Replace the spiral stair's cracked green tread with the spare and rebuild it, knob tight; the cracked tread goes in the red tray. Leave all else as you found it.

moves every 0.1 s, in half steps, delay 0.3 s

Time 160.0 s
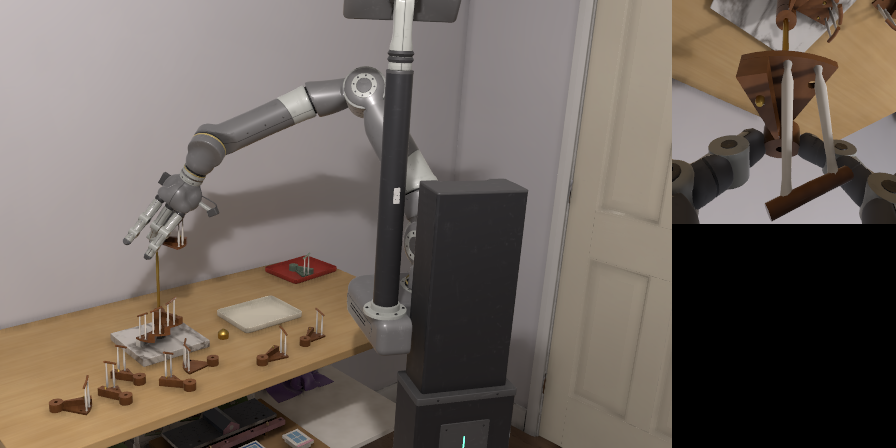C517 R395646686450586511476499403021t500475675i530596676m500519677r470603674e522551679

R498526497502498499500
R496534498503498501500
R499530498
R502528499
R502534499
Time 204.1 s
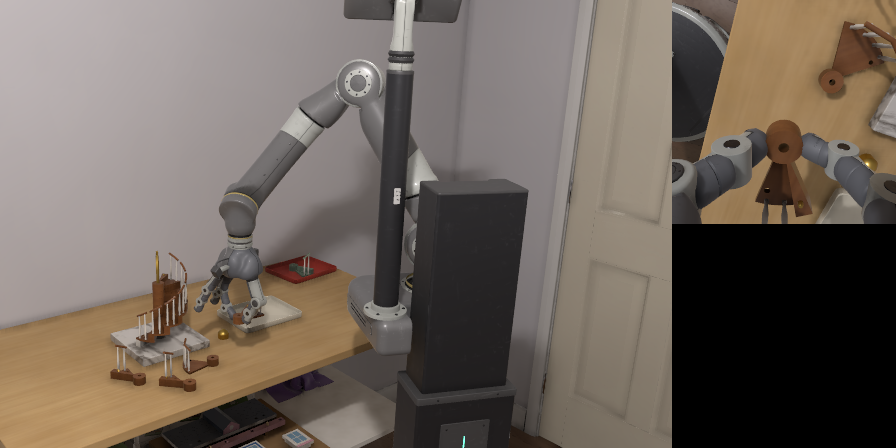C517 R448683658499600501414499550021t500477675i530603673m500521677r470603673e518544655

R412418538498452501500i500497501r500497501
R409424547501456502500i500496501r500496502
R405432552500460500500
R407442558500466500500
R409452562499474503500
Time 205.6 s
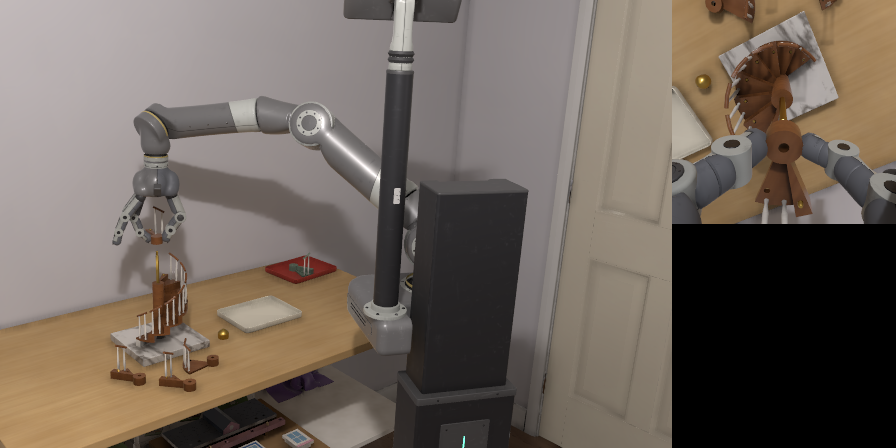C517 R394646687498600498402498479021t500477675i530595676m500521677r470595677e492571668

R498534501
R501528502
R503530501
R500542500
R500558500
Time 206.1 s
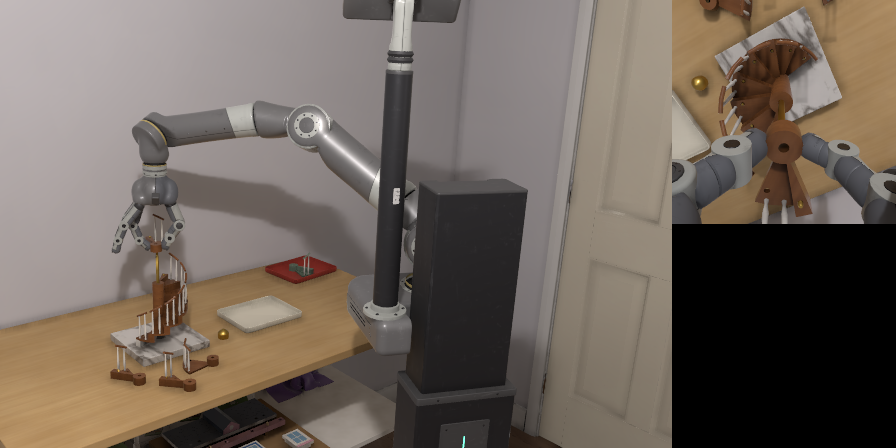C517 R393652687499600499402498481021t500477675i530595676m500521677r470595677e491572669

R500568500
R498564501
R500550500
R500528500498500501500
R499516503496500501500
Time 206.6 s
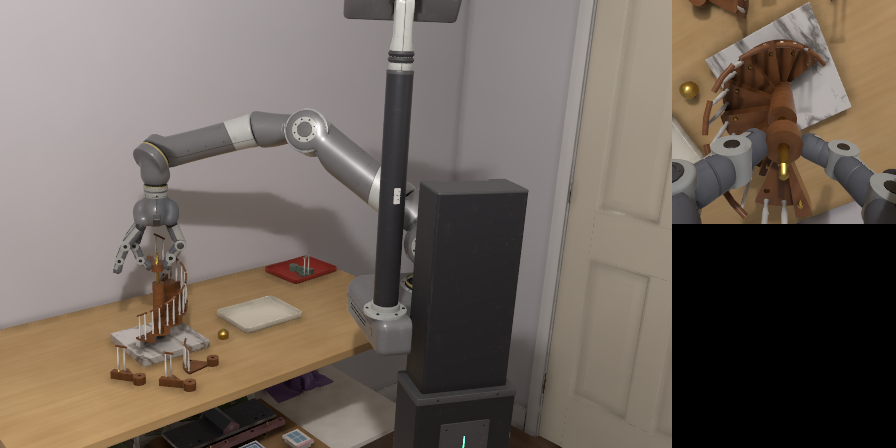C517 R393666687499600499402499481021t500476675i530595676m500521677r470595677e490575671

R499510503
R498508501
hold
hold
Rt500517494m500474489
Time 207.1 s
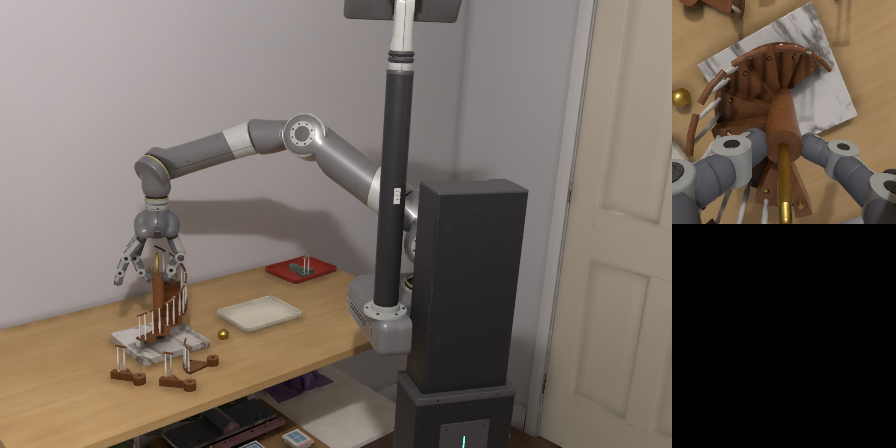C517 R393673687499600497402498481021t500476675i530595676m500521677r470595677e488578672

Rt500506498m500491497
Rt500499500m500501500
Rt500498500m500502500
Rt500497500m500503500
R500498500t500497500m500504500
R502482499t500487500i500513493m500513500r500515492
R504466495500498500500t500487500i500520489r500522487
R514466471500494500500t500491500r500522486
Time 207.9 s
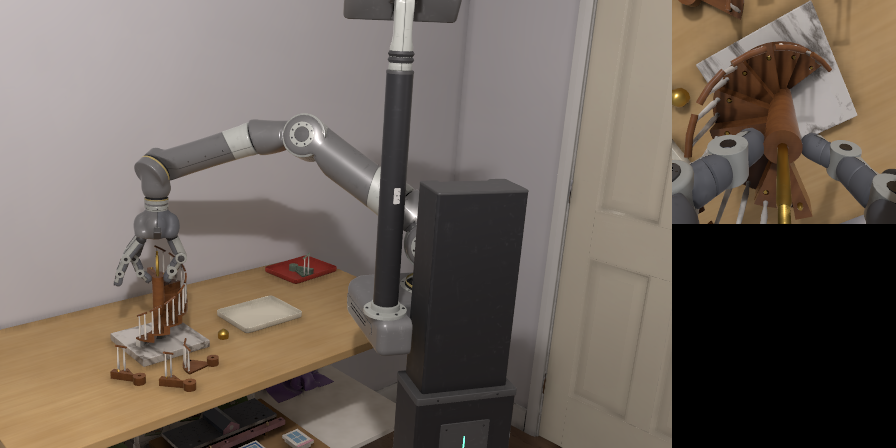C517 R393673687499600497402498481027t500473675i530595676m500523677r470595677e488578672

R527480440500490500500i500517489r500514490
R540504417502480499500i500511492r500509492
R550528406502468499500i500508493r500506495
R551542408502456499500i500503497r500504496
R550546410502448499500i500505496
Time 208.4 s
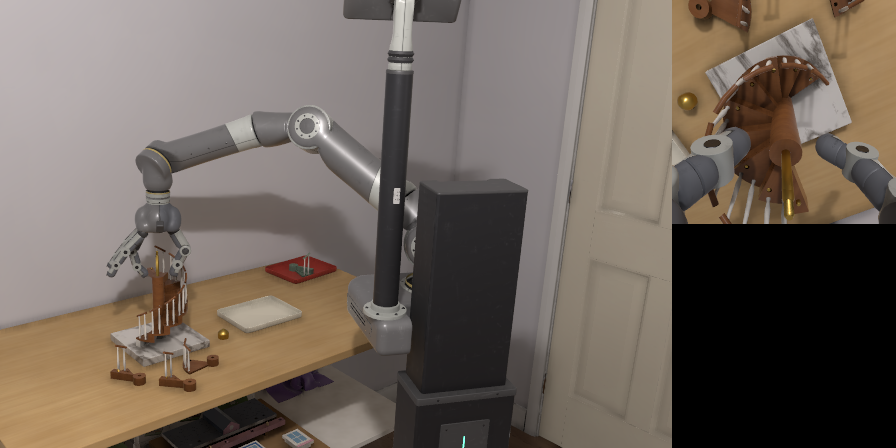C517 R396667681498600497403498477051t500461676i530616664m500536678r470618663e492571670

R549548411502444499500i500505496r500501499
R548550414502444499500i500504496
R548552414502450499500
R549554416500458500500i500502498
R545550424500470500500i500503497
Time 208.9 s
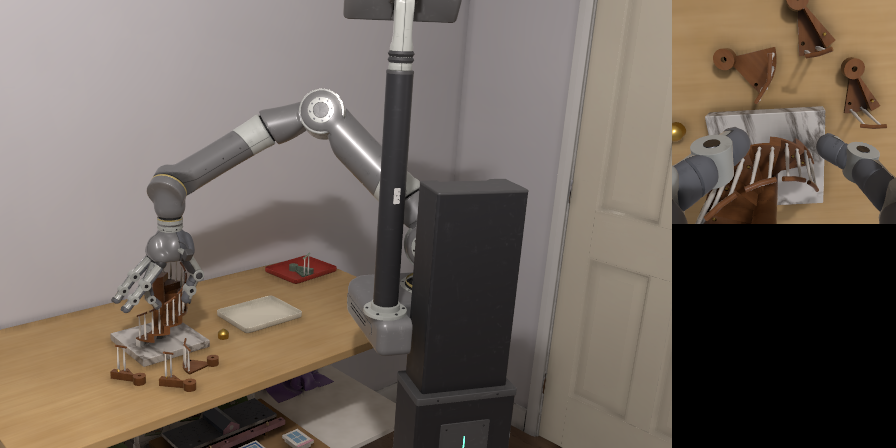C517 R410678656500600499421499438052t500461676i530624658m500536678r470624657e497563665

R537544437500482500500i500503497
R526532453500490500500i500504496
R517520472500494500500
R508508487i500503497
R505502497i500503497
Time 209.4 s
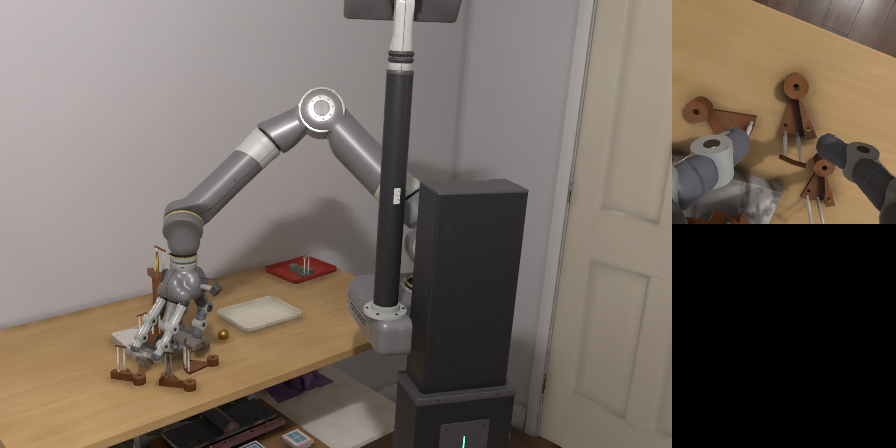C517 R422692634500600500447500415052t500461676i530622660m500536678r470625657e496562660

hold
R500500500i500503497
R498502501t500504500i500504496m500497500
R500512500m500496500
R500526500t500504500
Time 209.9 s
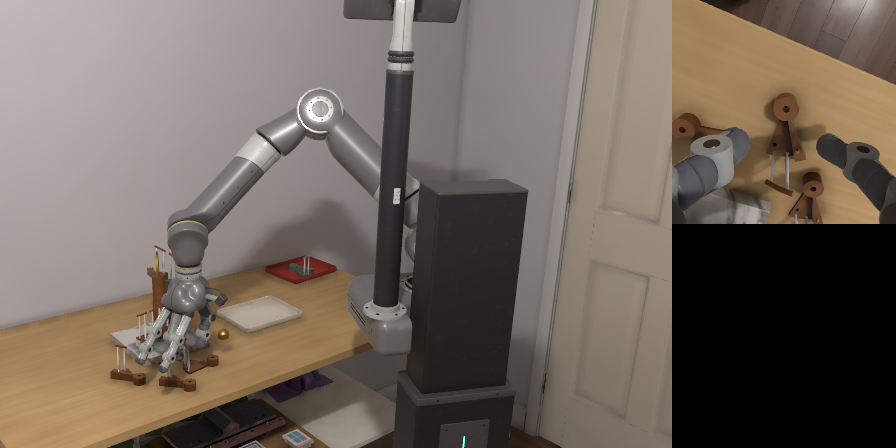C517 R425695630500600501450500414052t500461676i530620661m500536678r470625657e495562658

R500546500t500504500m500496500e478528510
R499562498498500501500t500504500m500496500e472538512
R500568500t500504500e471538503
R502564499t500504500m500496500
R502548499t500504500m500496500
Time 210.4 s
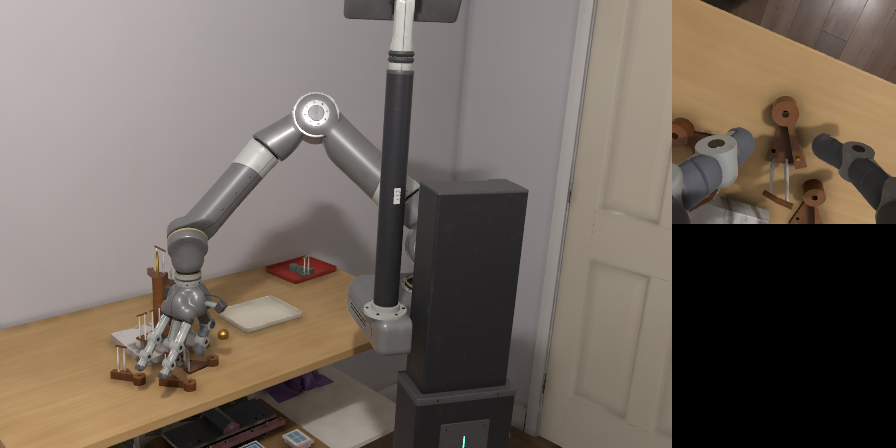C517 R424701630500600501450500414044t500465676i530620661m500532677r470625657e492566659

R500532500t500504500
R500514500t500504501m500496501
Rt500504501
Rt500504500m500496500
Rt500506500m500495500
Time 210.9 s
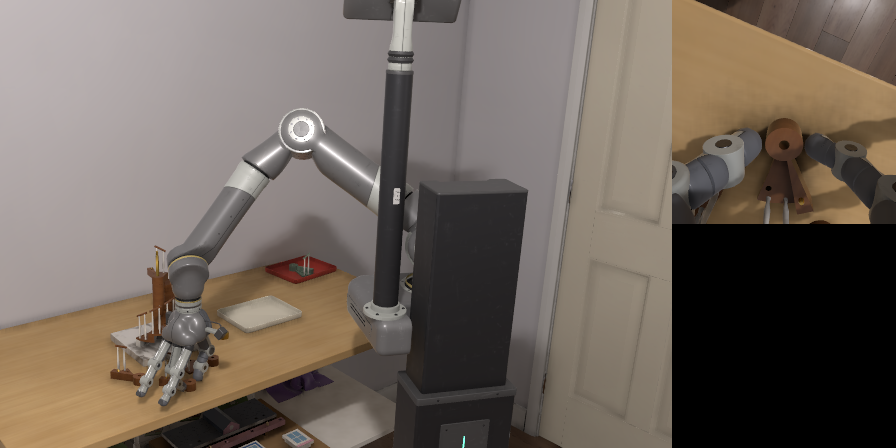C517 R424716630500600500449500414032t500471675i530620661m500526677r470625657e485574659

Rt500506500m500494500
Rt500508497i500503497m500487495r500497503
Rt500516493i500499500m500474488r500493506
R500498500t500523489i500496503m500464481r500493506
R500482500i500495504m500466483r500492506
R501460502t500523490i500496503m500465483r500492506
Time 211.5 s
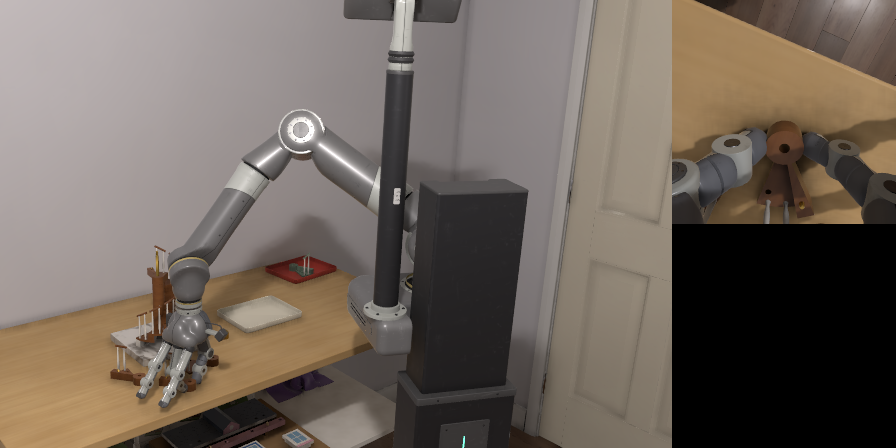C517 R424716630499600500449500414023t500476677i530619662m500523679r470625657e485574659

R499434503i500497502r500492506
R499412506r500492505
R495392511i500499501r500492505
R491380516r500492505
R485376525r500492505
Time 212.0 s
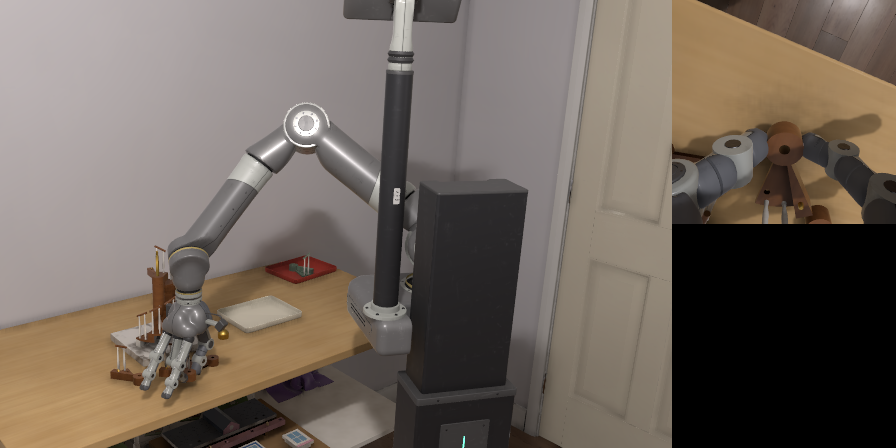C517 R424708630499600500450499414021t500477675i530609669m500521678r470613667e489569659

R482380534
R475384546
R470390556501502497500
R464402568499508498500
R456416578499516498500
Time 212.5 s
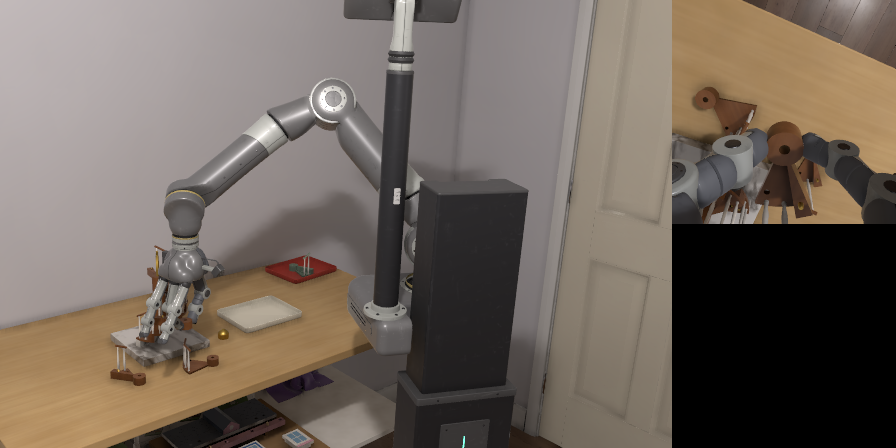C517 R421676636499600500450499414021t500477675i530608670m500521678r470601674e503556660

R449430592499522498500
R444446603497526499500
R442464607497528499500
R443478609500526500500
R448492598500518500500
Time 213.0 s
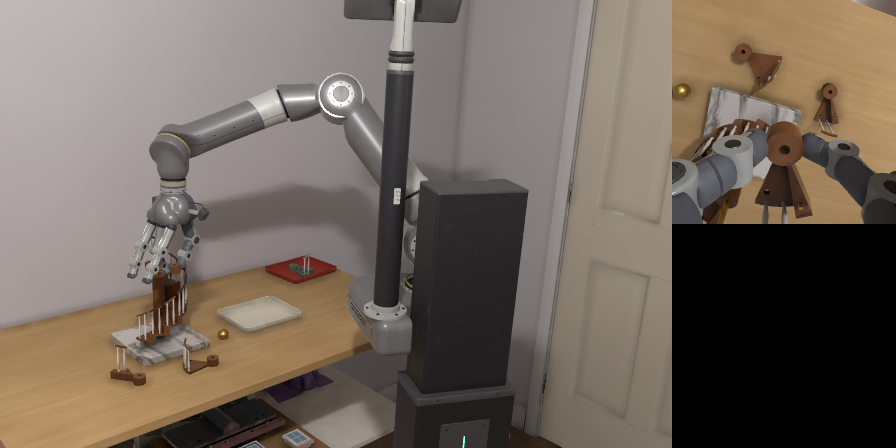C517 R411650655499600499441499419021t500477675i530608670m500521678r470600675e506554663

R455502584501512502500
R468506560
R480506538501504502500
R491504518
hold
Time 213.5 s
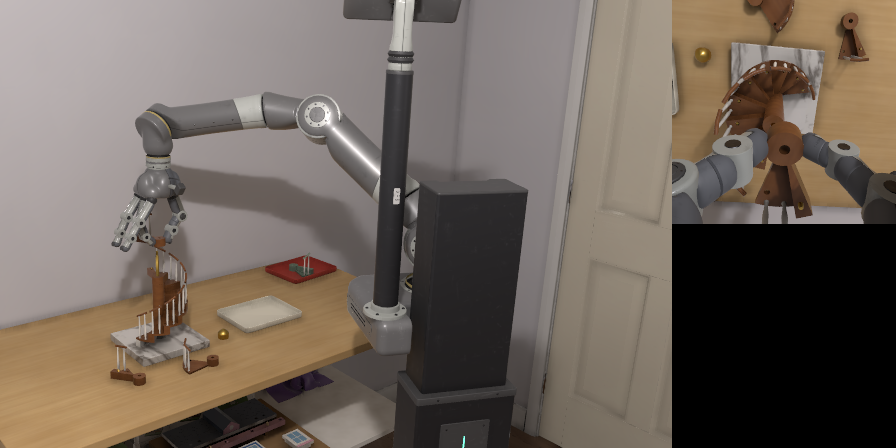C517 R396645682499600497426497432021t500477675i530608670m500521678r470600675e495568670

hold
hold
R500516500502498499500
R502532499
R502532499
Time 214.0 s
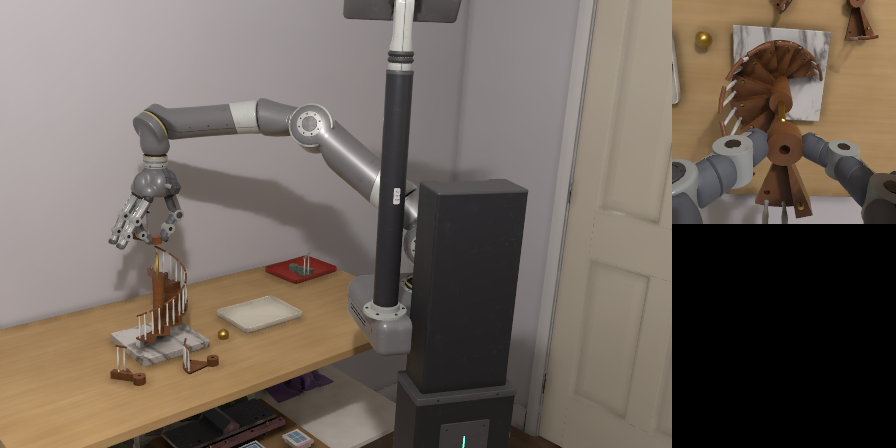C517 R394646687498600497425497434021t500477675i530608670m500521678r470600675e492572671

R503526501
R503538501
R500556500
R498562501
R500558500
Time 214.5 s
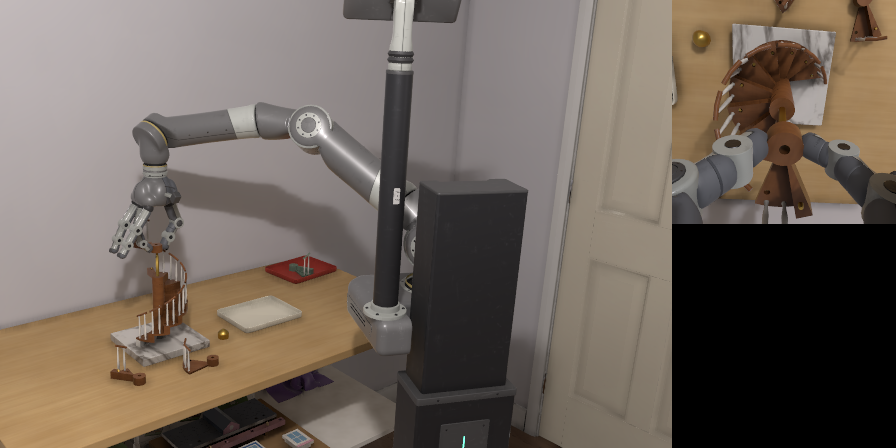C517 R394652687499600498426498433021t500477675i530608670m500521678r470600675e491573672

R500538500498500501500
R500520500497500499500
R500510500
R500506500
hold
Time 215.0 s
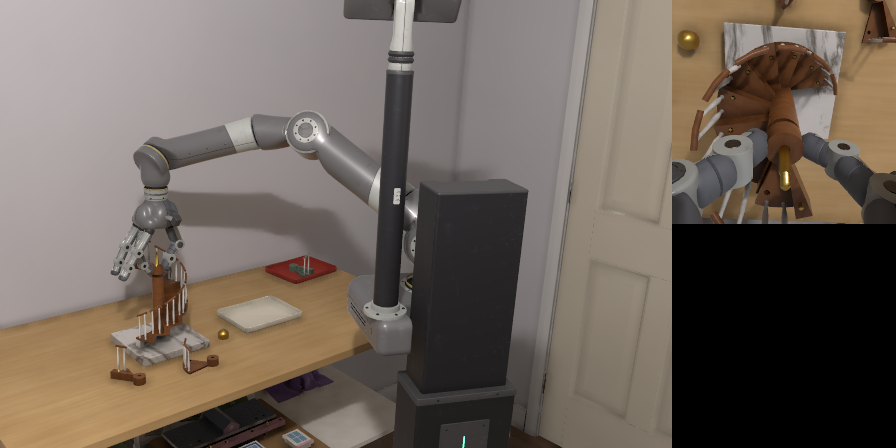C517 R394667687499600498426498433021t500477675i530608670m500521678r470600675e490577674

hold
R500502500499500498500t500512496m500481493
Rt500499500m500499500
Rt500498500m500501500
Rt500498500m500502500
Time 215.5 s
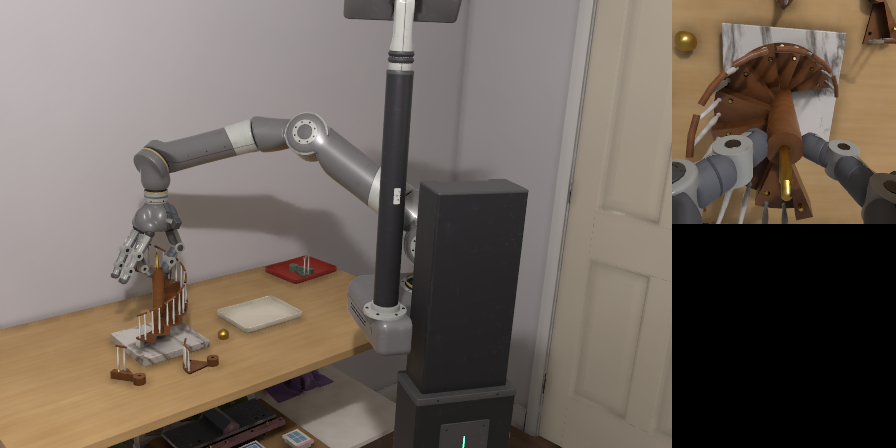C517 R394668687500600497426498433021t500477675i530608670m500521678r470600675e489578675

Rt500497500m500503500
R500498500t500492500i500505497m500508500r500507496
R500482500t500486500i500509494m500513500r500514491
R502464496t500489500i500511491r500519487
R510460469500498500500i500510492r500517488
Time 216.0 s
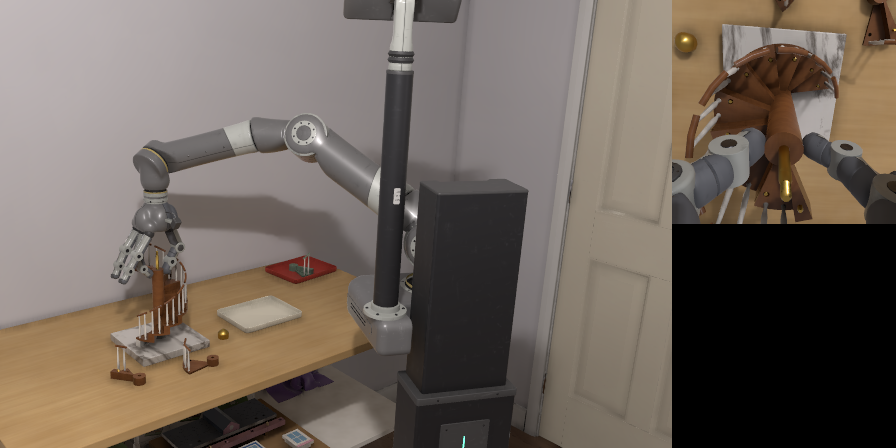C517 R394668687500600496426498433027t500474676i530608670m500524678r470600675e489579675

R518470437501496502500i500509493m500502500r500512491
R515504408503492501500i500506495e511468478
R506540395502488499500r500503497
R497568396502484499500
R494578398503482501500r500502498
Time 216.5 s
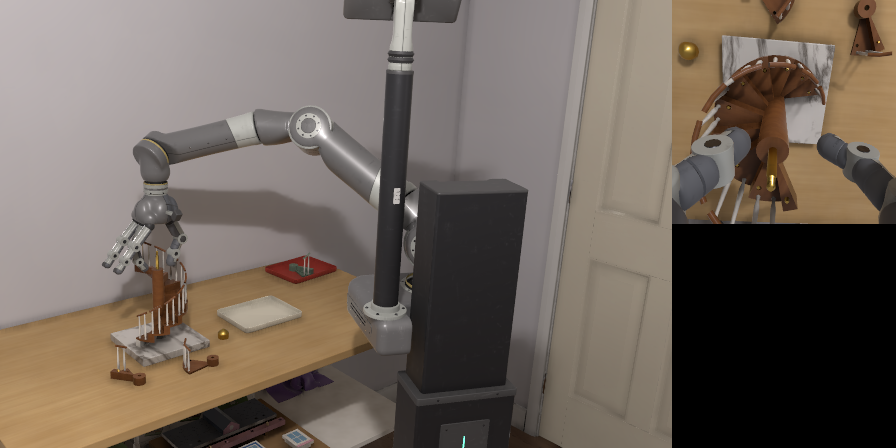C517 R396661680500600497427497432052t500461676i530622660m500537678r470621660e492572672

R494582402503482501500r500504496
R493582408503484501500
R492578421501488502500
R492564435501492502500
R496546455
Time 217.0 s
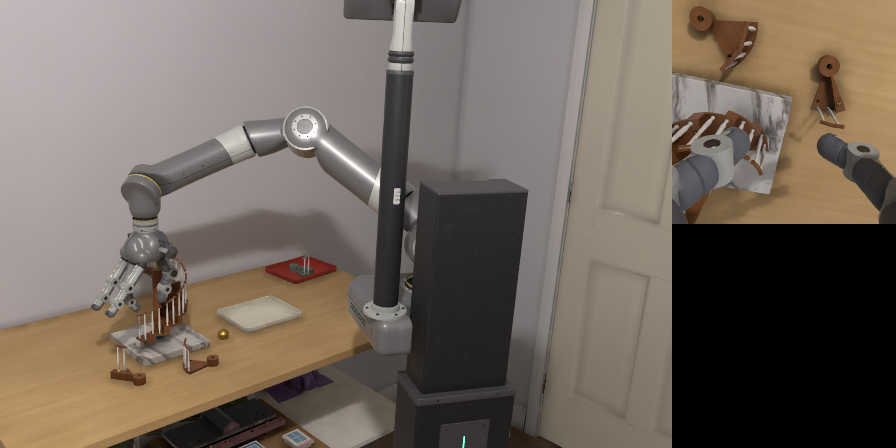C517 R395678652501600499437500422052t500461676i530624657m500537678r470621660e487575663

R497530471
R498514487
hold
hold
hold
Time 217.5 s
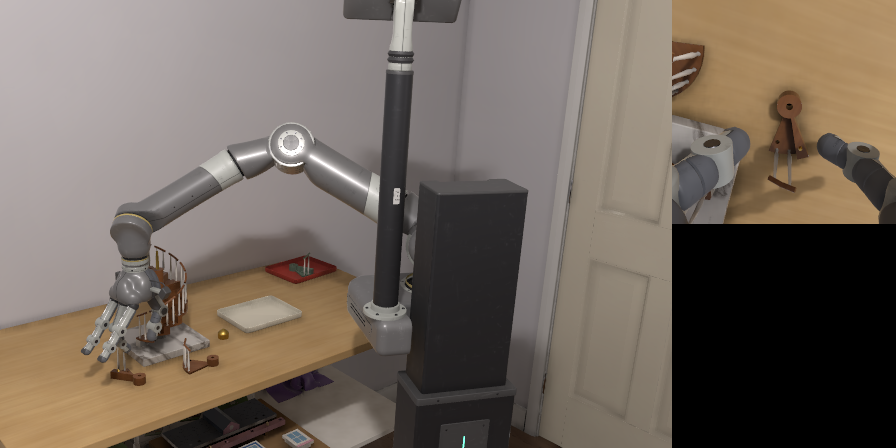C517 R394695636501600501442501418052t500461676i530624657m500537678r470622660e480582656

hold
R500512500t500505500m500495500r500503497
R500528500
R499548498t500505500m500495500
R499560498498500501500t500505500m500495500
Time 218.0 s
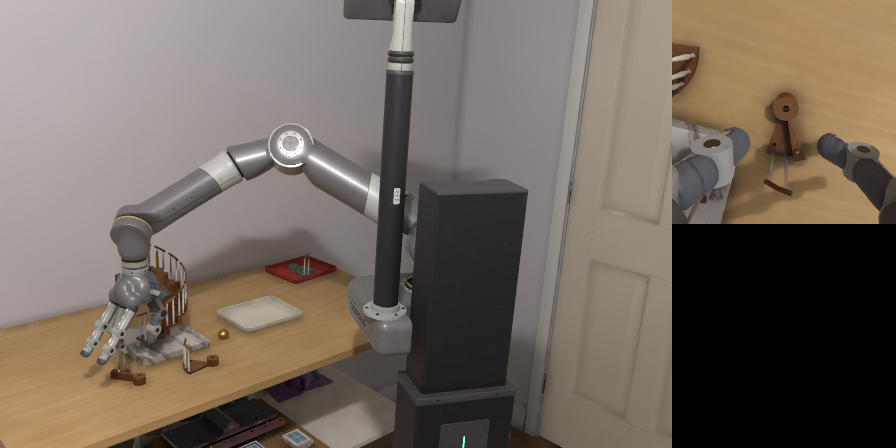C517 R393695636500600501442501418052t500461676i530624657m500537678r470622660e480582656

R499566498t500505500m500495500
R500564500t500505500m500495500
R500550500t500505500m500495500
R503532501t500505500m500495500
R503514501t500505500m500495500
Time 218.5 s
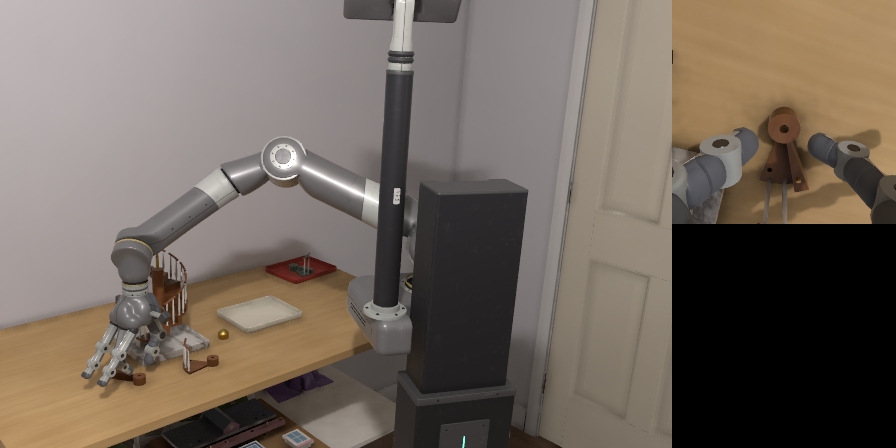C517 R393710635500600500442500418037t500469676i530624657m500528678r470621661e476590657

Rt500505500m500495500
Rt500505500m500495500
Rt500504499m500493498r500503497
Rt500512495i500497503m500479491r500500499
Rt500521491i500493506m500467484r500497503
Rt500522490i500491508m500466483r500494504
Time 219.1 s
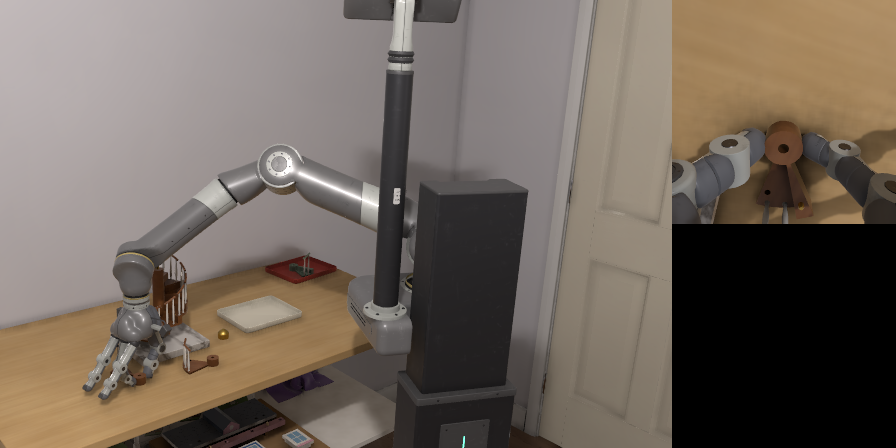C517 R393716635500600500442500418024t500475676i530624657m500523679r470621661e474594657

R500496500t500523491i500492506m500465483r500494504
R500482500t500522491i500491506r500493505
R500464500i500494504r500492505
R501440504i500498501r500492505
R501418509500498500500
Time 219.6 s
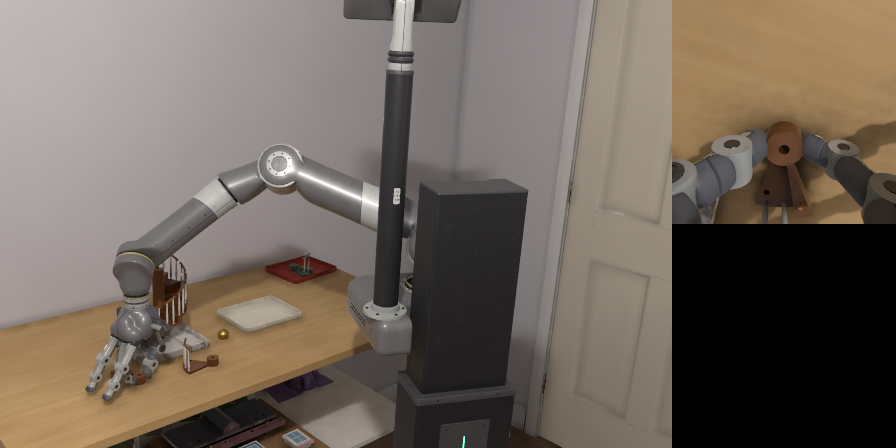C517 R393716635500600500442500418021t500477675i530613667m500521678r470612667e474594657

R500398522500494500500r500493504
R501388533499490498500
R500384546499488498500e534456525
R501388555499486498500e532462526
R500394565499484498500i500505497r500498501
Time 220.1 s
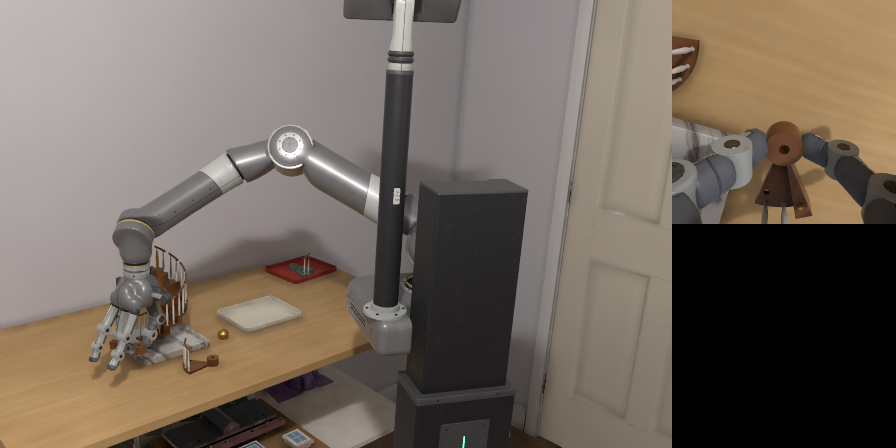C517 R393695639499600500445499417021t500477675i530603674m500521678r470602673e479583658

R501398572499482498500
R501406579499482498500
R501412587499482498500
R501418594499486498500
R501426598499490498500
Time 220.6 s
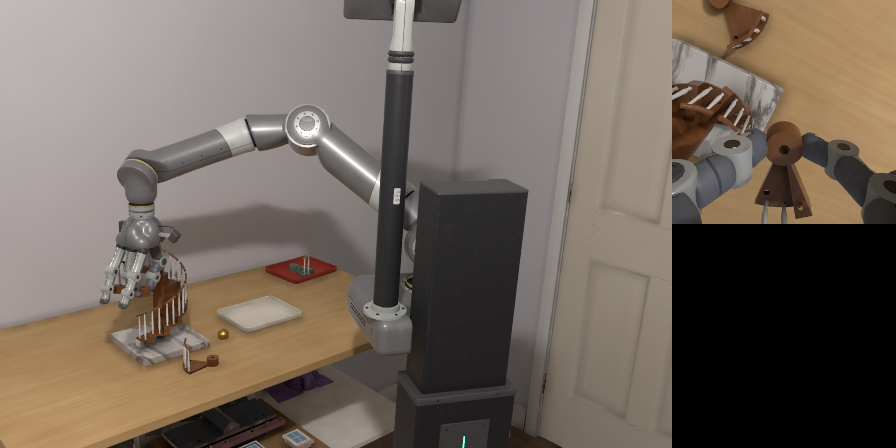C517 R393665655499600498458498409021t500477675i530606672m500521678r470599675e489572664

R501444591500492500500
R502464581
R502488559502498499500
R500506536
R501508516
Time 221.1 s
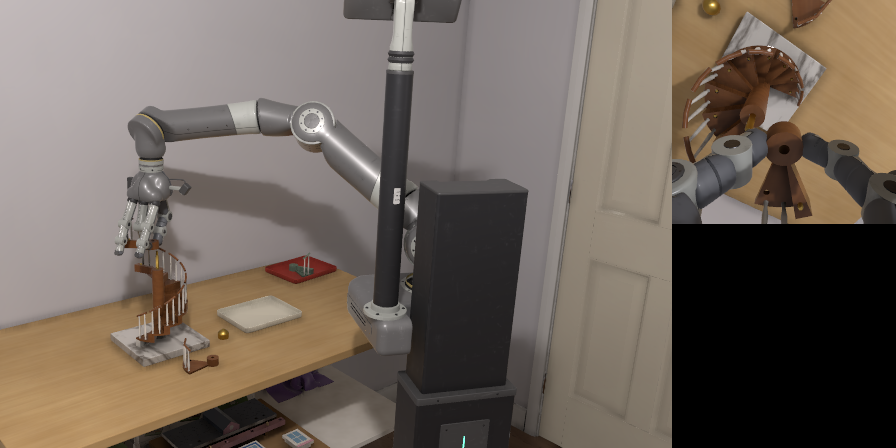C517 R394645680499600497469497405021t500477675i530607671m500521678r470598675e492571670

R501504504500500500500
hold
R500500500
R500502500
R502516499502500499500
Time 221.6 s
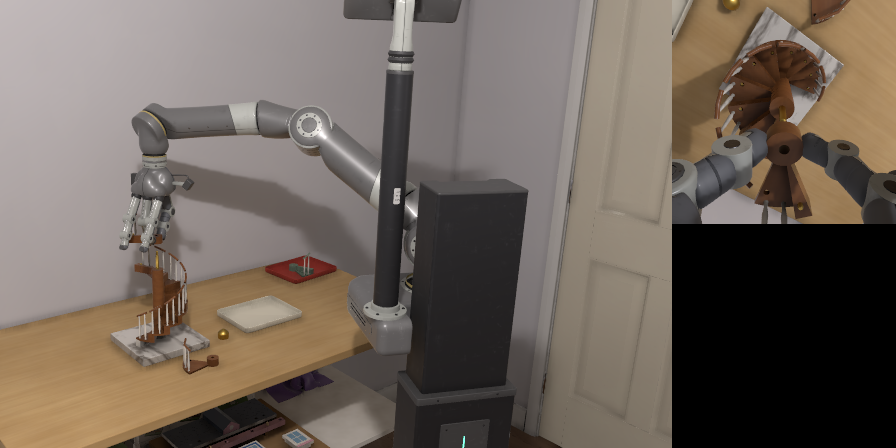C517 R394646687500600497470497405021t500477675i530607671m500521678r470598675e491574673

R502530499
R500532500
R500526500
R502530499500500500500
R502536499
R498540501
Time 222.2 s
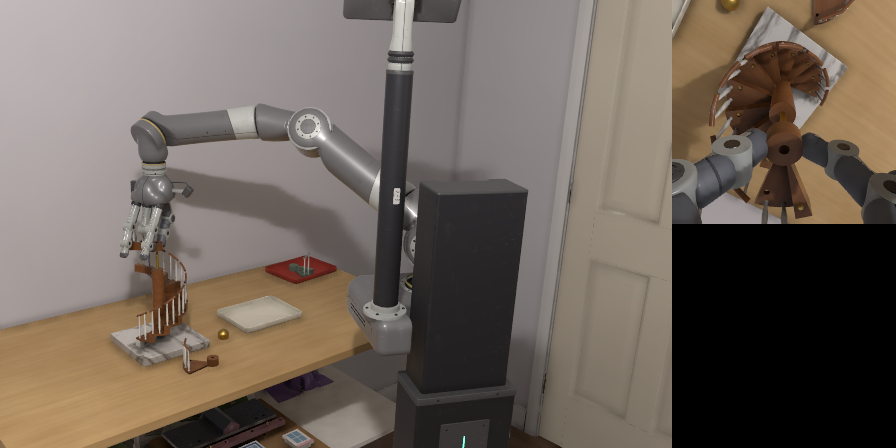C517 R394651687501600498470498405021t500477675i530607671m500521678r470598675e491575673

R500540500
R500528500499500498500
R500514500
R500508500499500498500
R500506500
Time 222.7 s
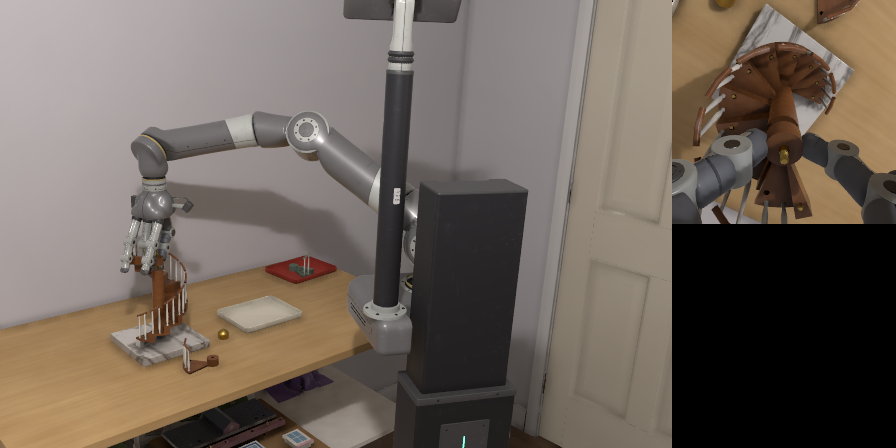C517 R394661687501600498469498405021t500477675i530607671m500521678r470598675e490578675

R500504500
hold
hold
Rt500511496m500481493
Rt500501500m500499500
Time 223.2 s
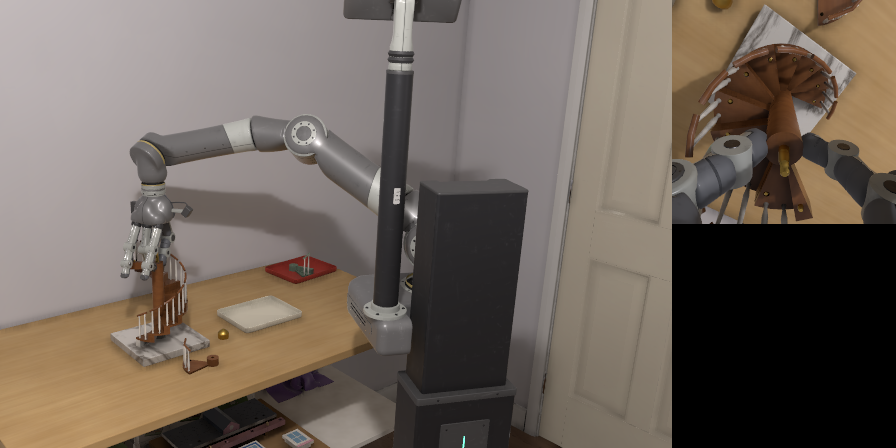C517 R394664687502600497469498405021t500477675i530607671m500521678r470598675e489580675

Rt500498500m500501500
Rt500498500m500502500
Rt500497500m500503500
R500498500t500492500i500505497m500508500r500507496
R500482500t500485500i500511492m500513500r500515491
R506468498t500489500r500516490
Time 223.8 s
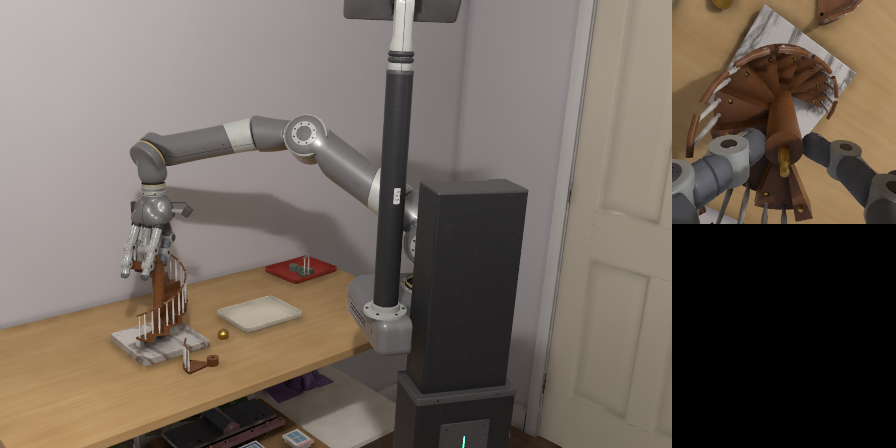C517 R394664687502600497469498405026t500474675i530607671m500524678r470598675e489580675

R530470484i500506495r500515490
R556486469i500505495r500512490
R573514458500496500500i500507494r500509492
R580542451500490500500i500508493r500506495e556448511
R579564449502480499500e548460511
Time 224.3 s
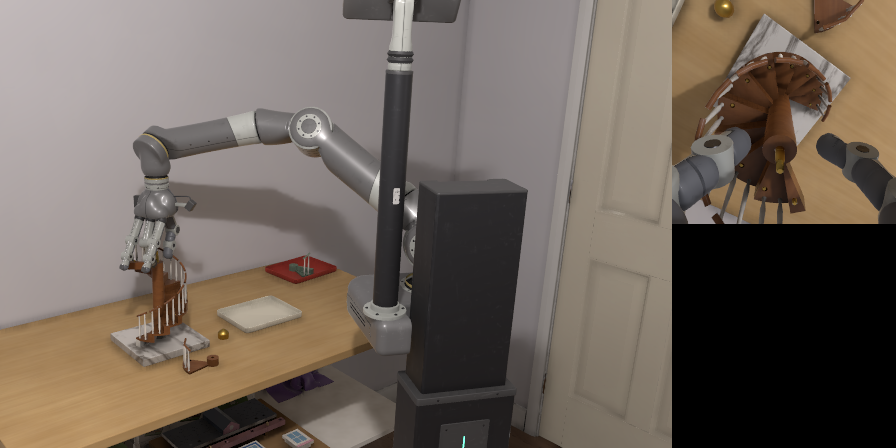C517 R398659684502600497469498405052t500461676i530616664m500536678r470617664e492575675

R578572447503470501500
R575578447501462502500
R571582452499458503500
R561580461499466503500
R548574467501478502500
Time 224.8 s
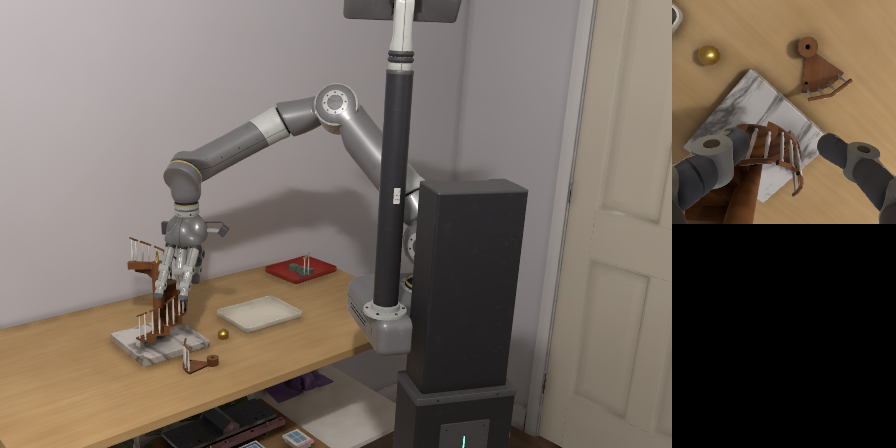C517 R419673671502600500487500401052t500461676i530624657m500537678r470625657e506561676

R532560476500488500500
R517544486500494500500
R507524496
hold
hold
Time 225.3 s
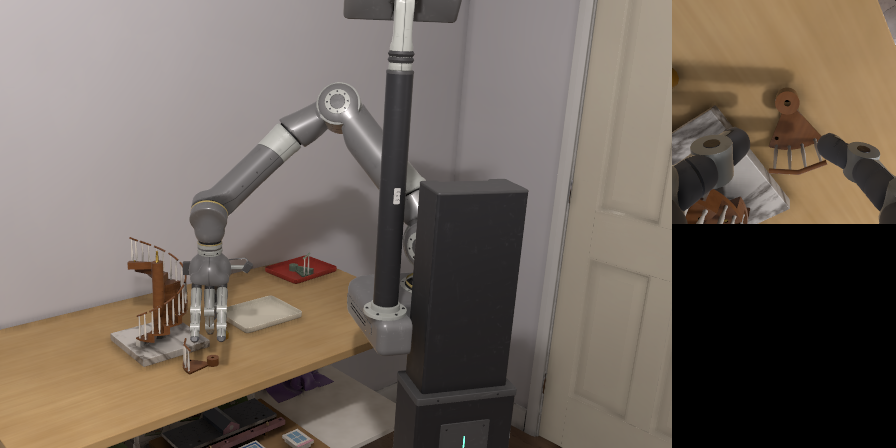C517 R432693662500600501511501401053t500461676i530624657m500537678r470624657e507561678

hold
R501512502t500502500m500497500
R501528502t500504500m500495500
R500548500497500499500m500495500
R500560500t500504500m500495500
R502566499t500504500m500495500
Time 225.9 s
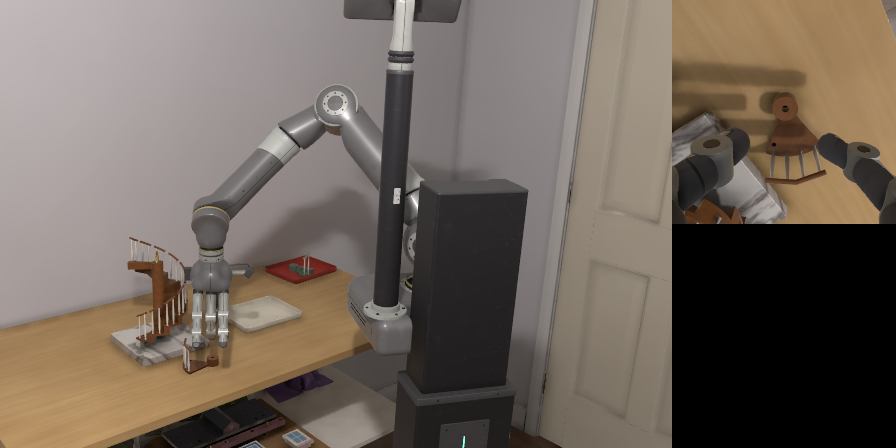C517 R433696662500600501511501401052t500461676i530624657m500537678r470624657e505562678

R502564499t500504500m500495500
R502550499t500504500m500495500
R501532502t500504500m500495500
R500514500t500504500m500495500
Rt500504500m500495500
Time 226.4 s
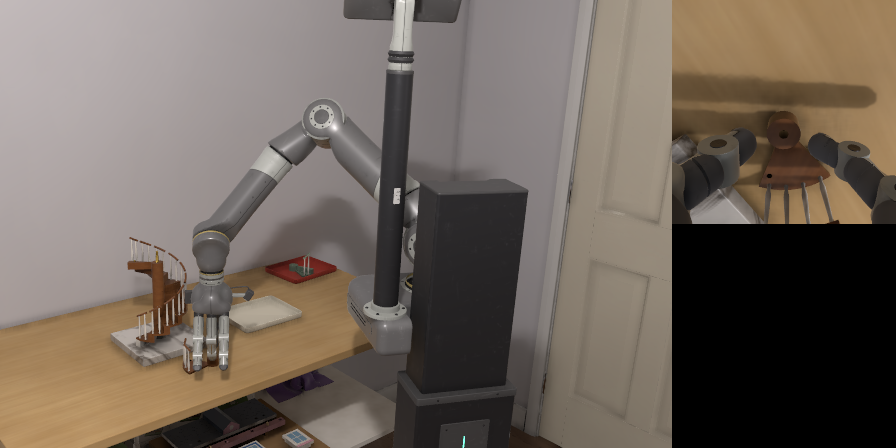C517 R433712661501600499511499401039t500467675i530624657m500529678r470624657e498571681

Rt500504500m500495500
Rt500504500m500495500
Rt500499500m500499499
Rt500508498i500497503m500486495r500498501
Rt500516494i500494505m500474488r500495504
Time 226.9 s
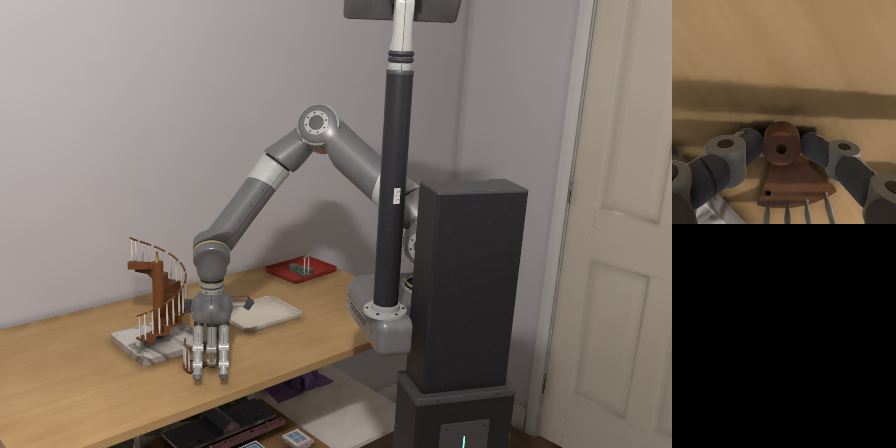C517 R433716662500600499511499401026t500472675i530624657m500522678r470624657e496574681

R500496500t500523490i500493506m500466483r500493506
R500480500t500523491i500492506m500468484r500492506
R500460500i500492506m500467484r500492506
R500434500500498500500i500492506r500492506
R497412502i500492505r500492505
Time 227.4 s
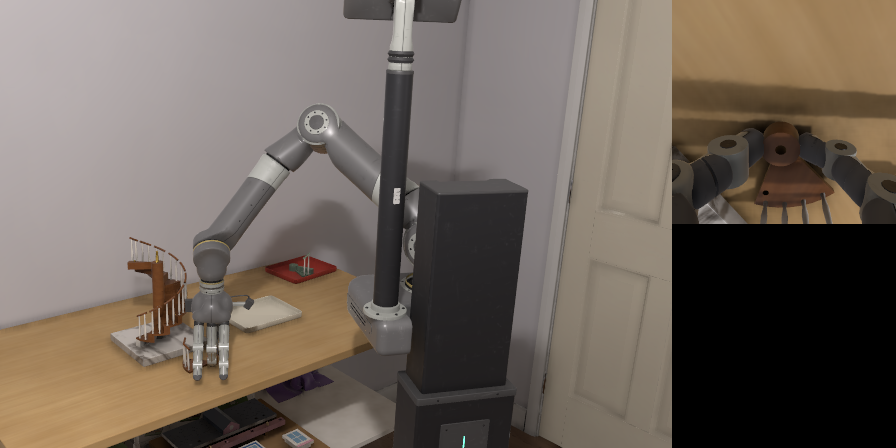C517 R433716662500600499511499401021t500474675i530619662m500519677r470619662e496574681

R494392506i500492505r500492505
R490380507499498498500i500492505r500492505
R481374511499496498500i500492505r500492505
R474376515499496498500i500492504r500493504
R466380521499496498500
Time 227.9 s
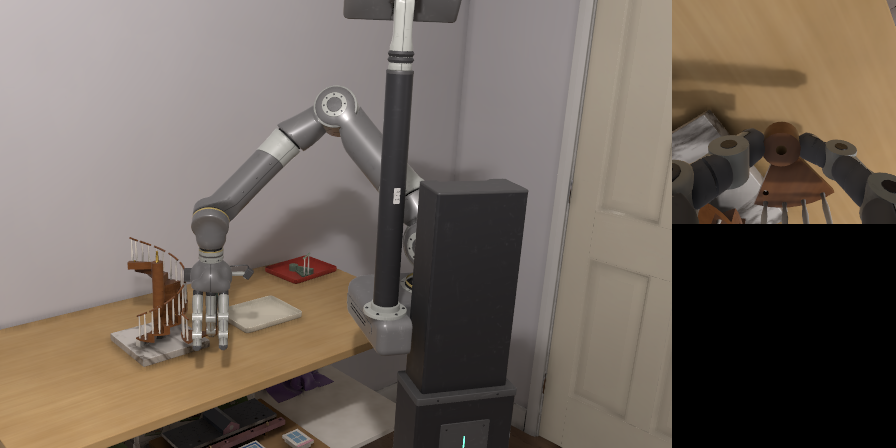C517 R432693662500600500513500401021t500475675i530606670m500519677r470606671e506563679

R457384529498494497500i500496502
R444394538498494497500i500497501r500498500
R431408544499496498500
R421430551499498498500i500498501r500498501
R414450556500498500500r500498501
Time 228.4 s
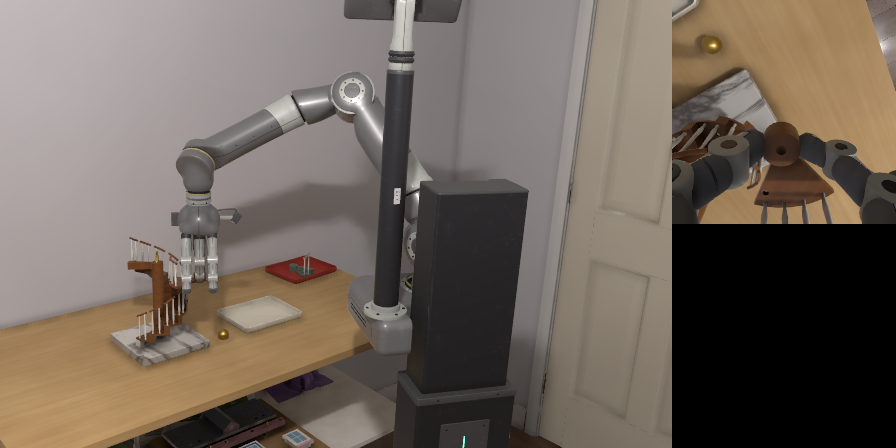C517 R423660668501600498518498402021t500475675i530597675m500519677r470599675e514554675

R414472556500498500500
R421492551
R439504539
R462508526
R480504513
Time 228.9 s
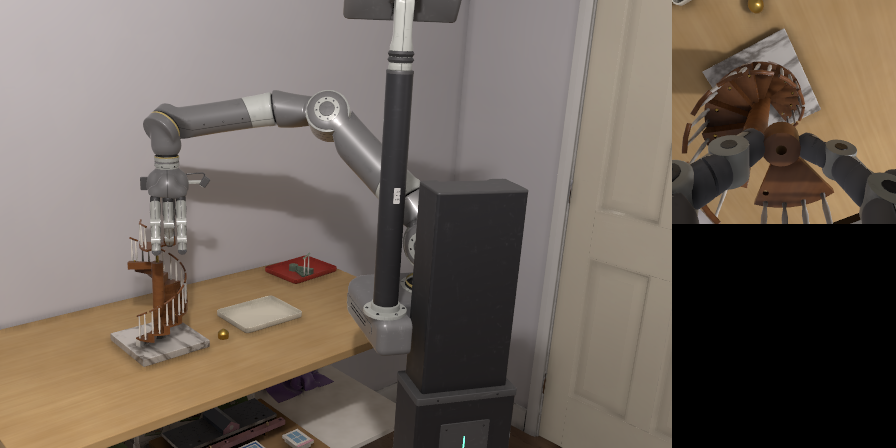C517 R401645682502600497520497402021t500475675i530595676m500519677r470595676e500565676

hold
hold
hold
R502518499503502501500
R501534497504504499500
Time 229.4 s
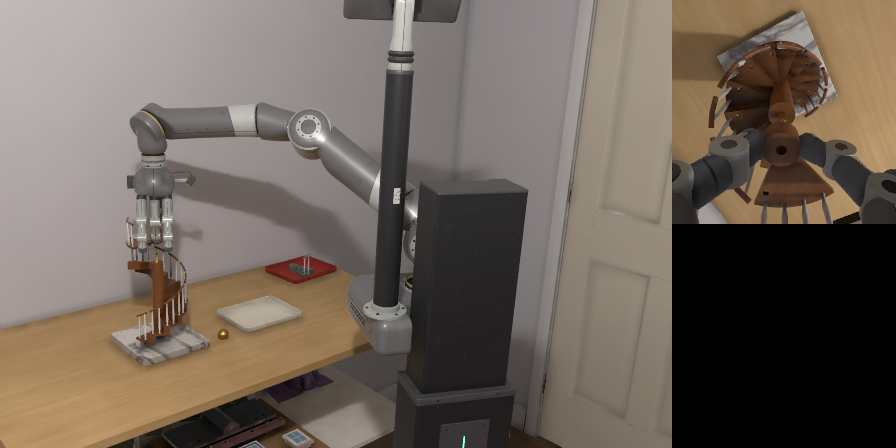C517 R394646687502600497520497402021t500475675i530595676m500519677r470595676e490576674

R501534497
R501528497
R501528502
R501532502
R500526500
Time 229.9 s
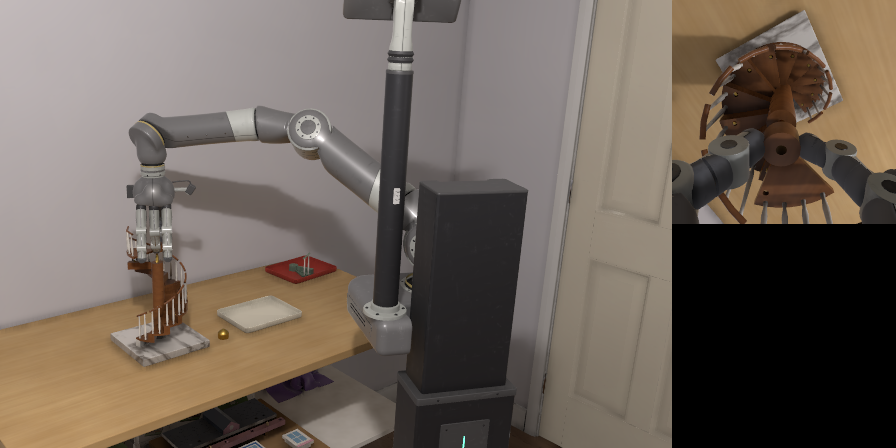C517 R394652686502600500518499402021t500475675i530595676m500519677r470595676e490576674

R500516500501500497500
R500508500
R500508500
hold
hold
